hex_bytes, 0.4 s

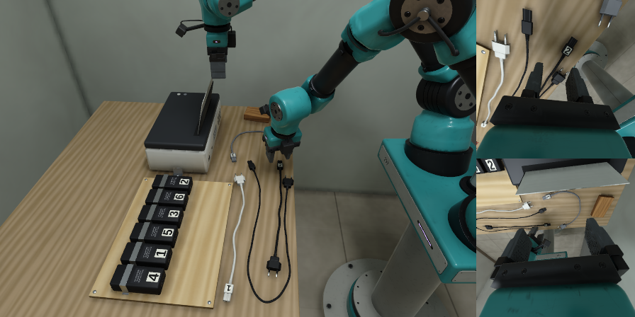R -59 386 858, 0 100 0, 1 0 100, 94. L 110 607 729, -6 98 20, 96 0 28, 42. Camera 695, -1 65 76, 100 2 0

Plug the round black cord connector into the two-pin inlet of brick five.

80080080080080080000086189493D74A882B428DC
